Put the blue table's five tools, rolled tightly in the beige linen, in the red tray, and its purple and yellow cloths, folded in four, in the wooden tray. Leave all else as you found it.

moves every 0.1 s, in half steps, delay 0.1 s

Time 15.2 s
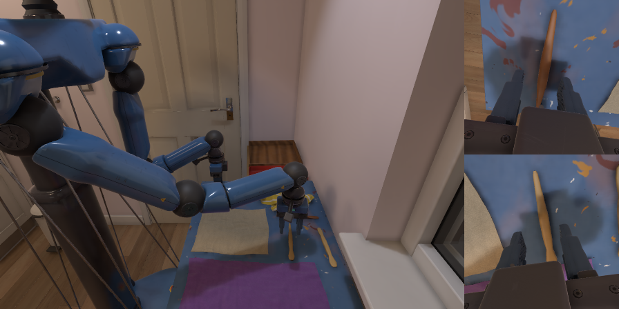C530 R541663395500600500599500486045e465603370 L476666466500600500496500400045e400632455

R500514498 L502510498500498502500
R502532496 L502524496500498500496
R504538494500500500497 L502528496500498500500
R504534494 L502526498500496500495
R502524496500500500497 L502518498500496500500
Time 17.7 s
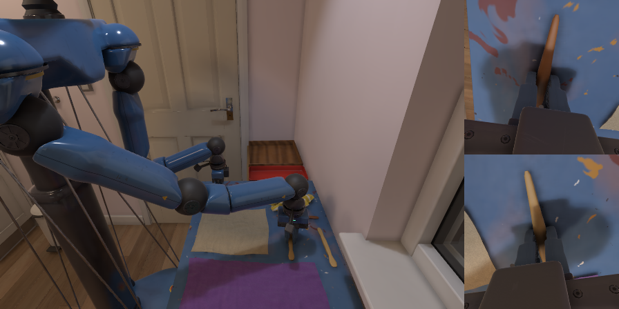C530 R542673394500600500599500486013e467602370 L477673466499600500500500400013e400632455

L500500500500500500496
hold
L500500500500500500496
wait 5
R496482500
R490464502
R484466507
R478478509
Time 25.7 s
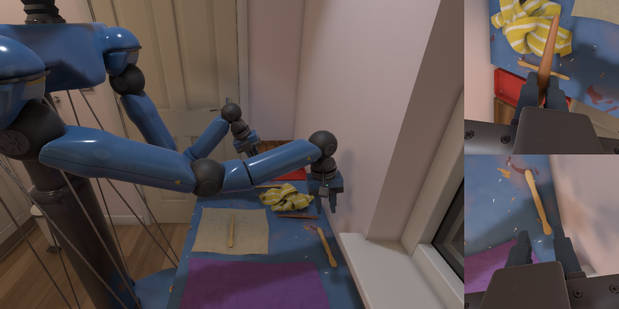C530 R566638389517599499598483489030e479591369 L519631453542591499409542504013e436633456

R500552500e498546498 L500554500e492544500
R500546500e500544500 L500546500e498542500
R498542500e500544500 L500542500e500542500
R500538500e500542500 L500538500e502540500
R500540500e500542500 L500540500e502540500
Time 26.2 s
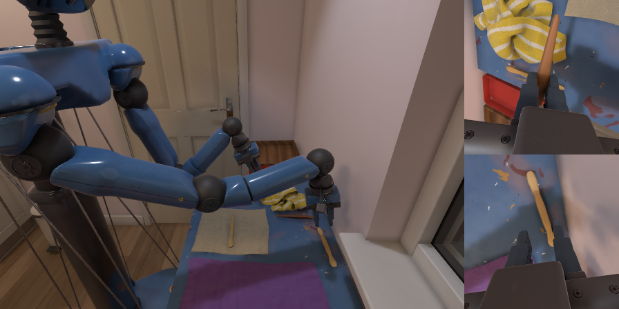C530 R566652389517599499598483489030e479603369 L519645453542591499409542504013e435646456

R500540500e500542500 L500540500e500540500
R500540500e500542500 L498538500e502540500
R500540500e500542500 L498540500e500542500
R498538500e500542500 L500538500e504540500
R498528500e500540500 L500528500e510538500
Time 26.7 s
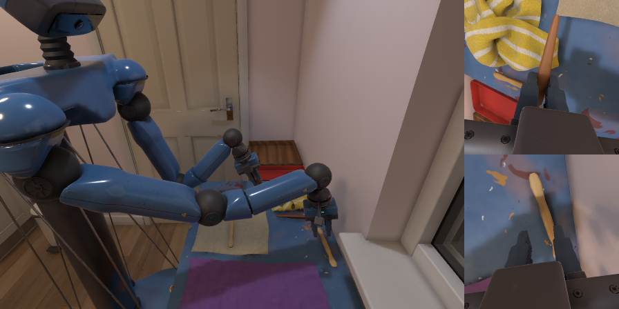C530 R566663389517599499598483489030e479615369 L519657453542591499409542504013e435657456

R500514500e500524500 L500514500e508522500
hold
hold
R498500500
hold
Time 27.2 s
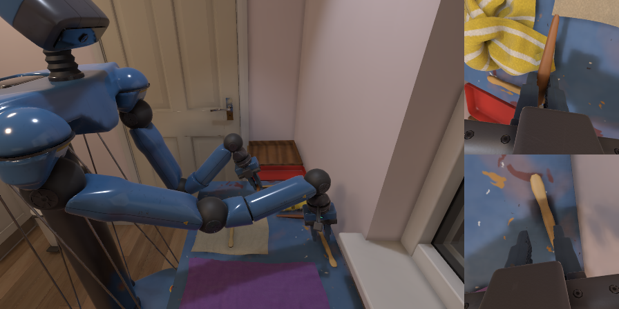C530 R566666389517599499598483489030e479618370 L519659453542591499409542504013e436660456

R500500500500500500497
R506506502502500500497
R512514503
R516516503500500502500
R514516503
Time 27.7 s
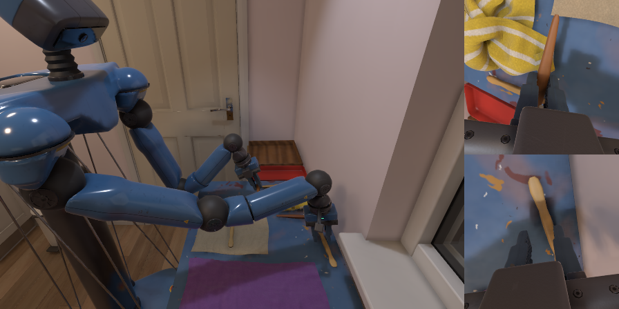C530 R568668390516599500598484489027e482613370 L519659453542591499409542504013e436660456

R510514504
R506516502
R504512500
R502510498500500500497
R502506500
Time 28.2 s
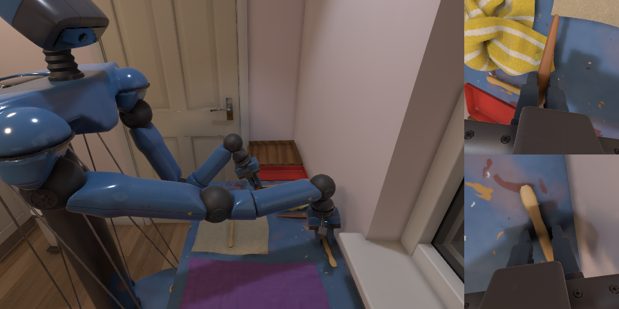C530 R570672390516599499598484489027e484609370 L519659453542591499409542504013e436660456

hold
hold
R500500500500500500496
hold
R500500500500500500496
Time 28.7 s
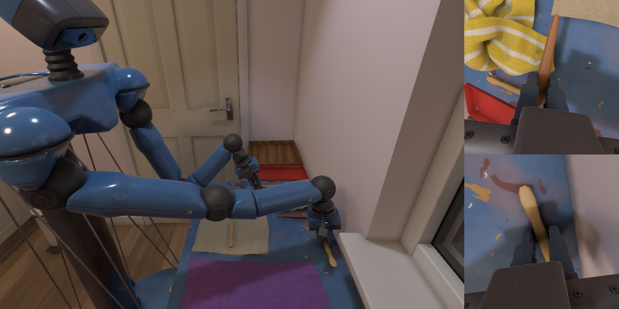C530 R570673390516599499598484489020e484608370 L519659453542591499409542504013e436660456

hold
R500500500500500500496
hold
R500500500502500500496
hold
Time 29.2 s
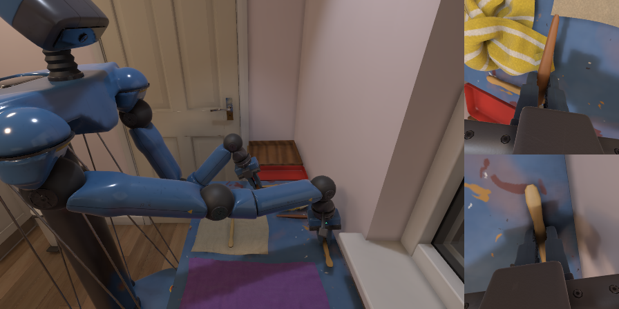C530 R570673391516599500598485489014e484608370 L519659453542591499409542504013e436660456

R498500500500500500496
hold
hold
hold
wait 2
R496490500
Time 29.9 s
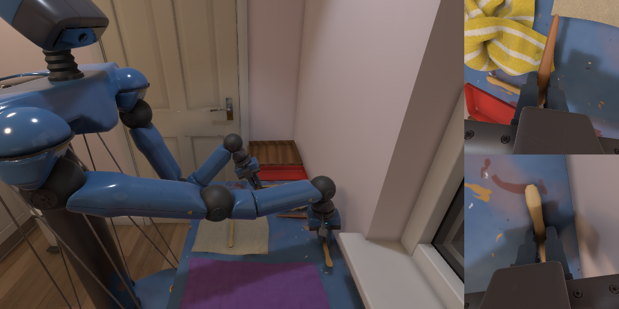C530 R570673391516599500598484489014e484608370 L519659453542591499409542504013e436660456

R492478500
R488476501
R482480501
R470486503500498502500
R456490508500498504500
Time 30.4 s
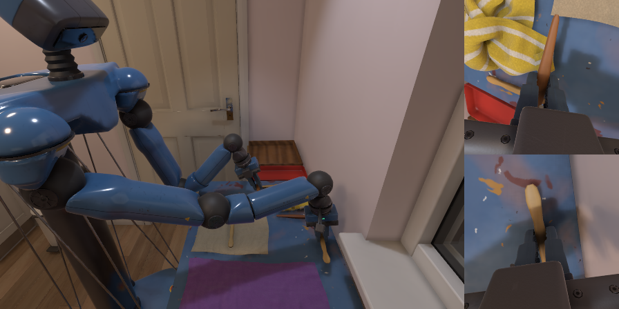C530 R566668391515599500598485489014e480617370 L519659453542591499409542504013e436660456

R441492515498498504500
R427494521498496504500
R411496526500496506500
R407496528500498506500
R441498517
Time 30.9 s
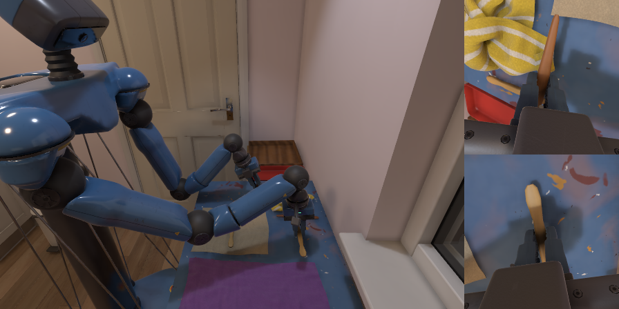C530 R544666397512599500599488492014e467634372 L519659453542591498409542504013e436660456

hold
R500502500
hold
hold
hold
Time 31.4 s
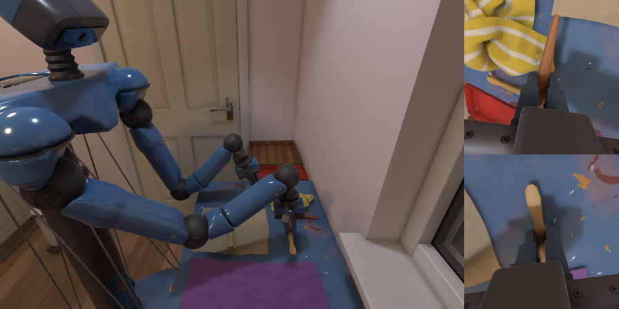C530 R542666397511599500599489492014e465635372 L520659453542591499409542504013e436660456

R498494500 L498494500
R500486500e500486500 L500486500e502486500
R500472500e500470500 L500472500e500470500
R500460500e500460500 L500460500e500460500
R498450500e502456500 L498450500e506456500
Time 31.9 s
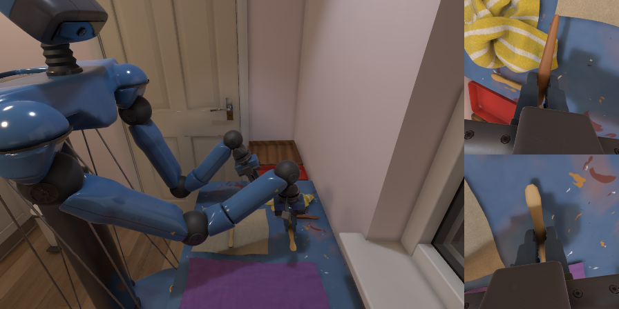C530 R542660398511599500599489492014e466630372 L520653453542591499409542504013e436655456

R498448500e504456502 L498448500e508456500
R500456500e502458500 L500456500e504458500
R500462500e500460500 L500462500e500460500
R500462500e500460500 L500462500e500460500
R500458500e502458500 L500458500e502460500
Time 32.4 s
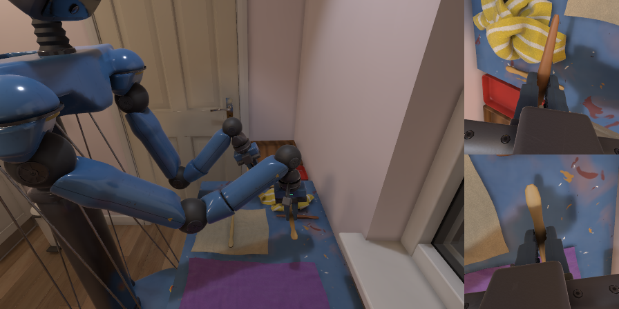C530 R542648398511599500599489492014e466618372 L519641453542591499409542504013e437643456

R500458500e502460500 L500460500e502460500
R500460500e500460500 L498462500e500462500
R500464500e500462500 L498462500e498462500
R500462500e500462500 L500460500e500460500
R498464500e498462500 L500466500e498462500
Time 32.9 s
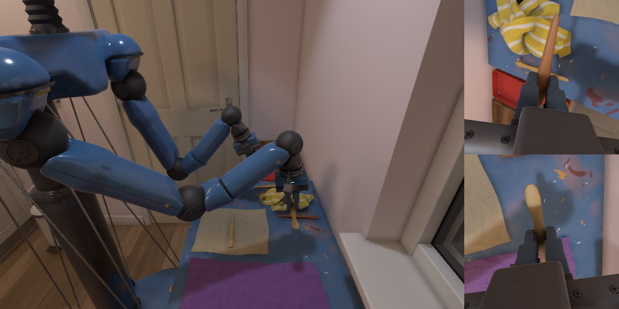C530 R542637398511599500599489492014e466607372 L519630453542591499409542504013e437632456

R498474500e496466498 L500476500e492466500
hold
hold
hold
hold
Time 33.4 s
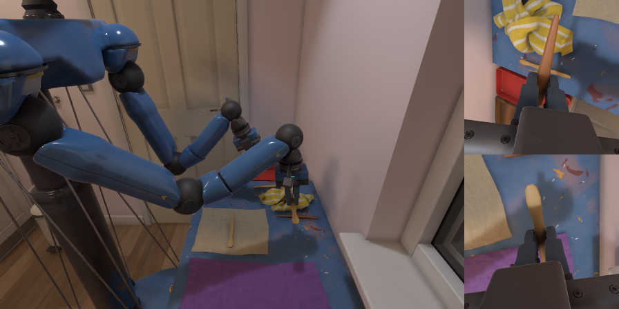C530 R542634398511599500599489492014e465603372 L519627453542591499409542504013e436628456

hold
R464520512500498500500
R429542523500498502500
R419548526
R423544523
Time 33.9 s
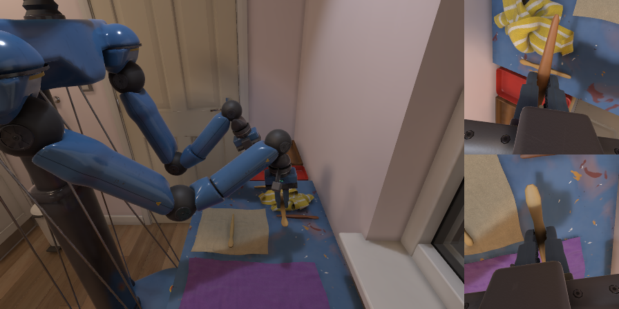C530 R530641402510599500599490493014e456611372 L520627453542591499409542504013e436628456

R429544521500500502500
R433542521
R439540519500498502500
R445540516
R451536516500498502500
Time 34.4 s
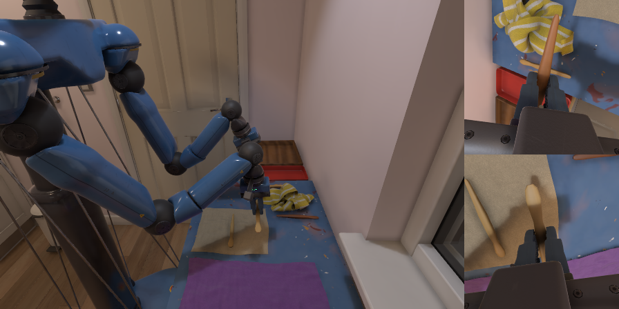C530 R512653407509600500599491494014e441621370 L520627453542591499409542504013e436628456

R455534514500500504500
R462534512
R468532509500498502500
R476530505
R482528503
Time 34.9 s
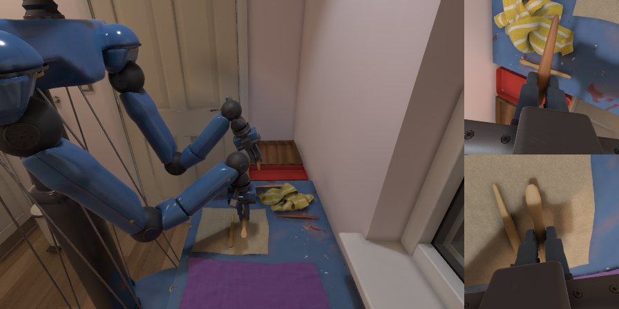C530 R502662410507600500600493495014e433625368 L519627453542591499409542504013e436628456

R486528503500500502500
R490528500
R494526500500500502500
R494524500
R494518500
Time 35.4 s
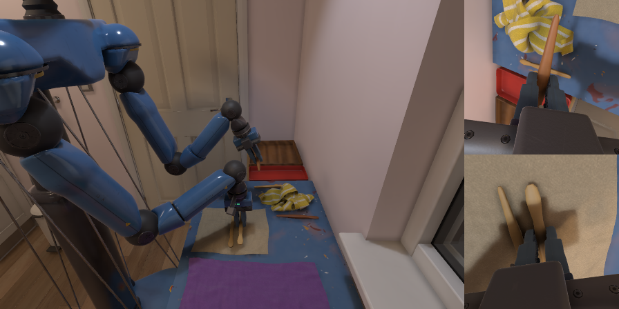C530 R500670410506600500600494495014e431626367 L519627453542591499409542504013e436628456

R496514500
R498508500500500502500
R500504500500500502510
R502500500500500500507
hold
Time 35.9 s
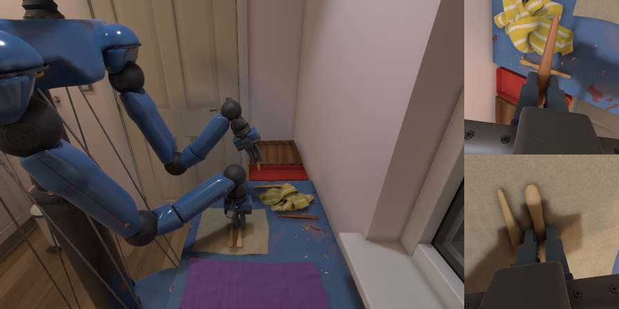C530 R499672410505600500600495495014e430626367 L519627453542591499409542504013e436628456

hold
hold
hold
hold
hold
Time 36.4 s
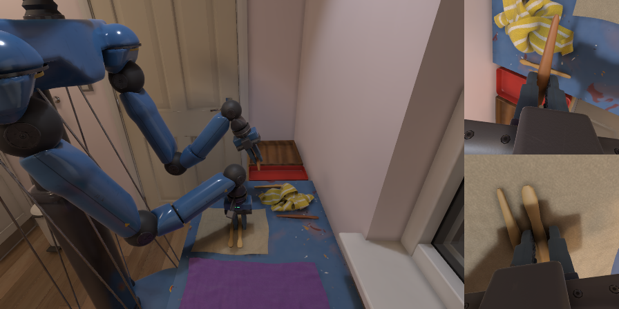C530 R499672410505600500600495495021e430626367 L519627453542591499409542504013e436628456

hold
hold
R498488500
R498478500
R500476500
R500480498
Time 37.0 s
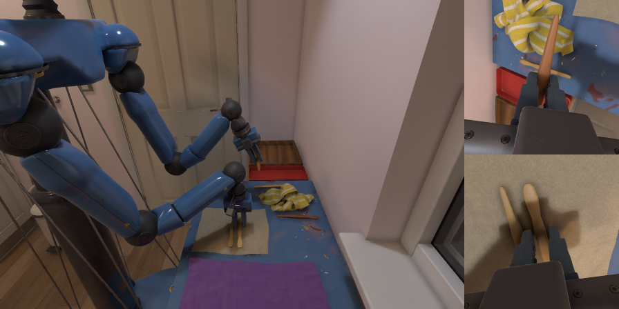C530 R499669410505600500600495495021e431626367 L519627453542591499409542504013e436628456

R500482496
R500484496500500500503 L496504494500500502500
R502486494 L482526465500500506500
R501490488500500502505 L467550435500500510500
R503490480 L461558426501500512500
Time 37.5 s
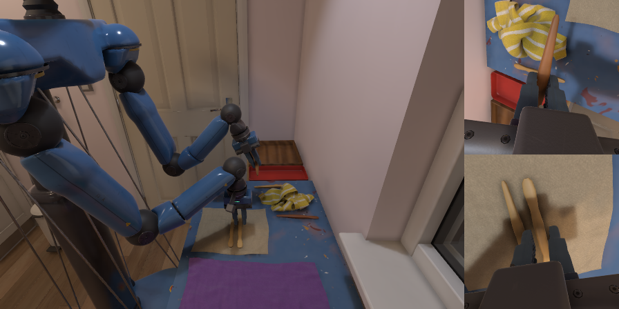C530 R499665409504600500600496495021e431626367 L516633446538593499408538504013e432629454

R507490470500500502508 L463558428501502512500
R510492462 L465554433499502512500
R512492455500500502503 L467550437499500512500
R514492447 L469548441501500512500
R515492441498500502503 L470546445501502512500
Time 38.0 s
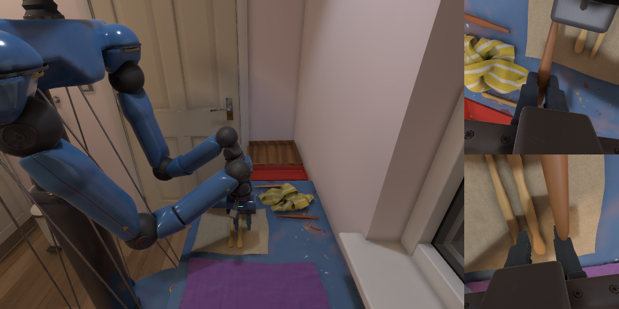C530 R503662396503600500600497495035e432626363 L505649426526597499404526505013e424631451

R519494433 L472542449499502512500
R521494427500500502503 L476538453499500512500
R521494423 L478534459501500512500
R522496419500500502500 L480530463501502512500
R524498413 L483526469501502512500
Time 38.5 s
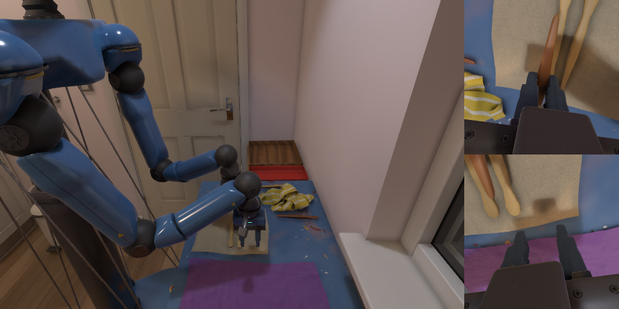C530 R508661376501600501600499495038e434626357 L499659415516599499401516506013e424630448

R524498415498500502500 L485524475501500512500
R514498447 L487520479498500510500
R503498484500500500503 L489518480498500510500
L491516484500500510500
L491514486500500508500
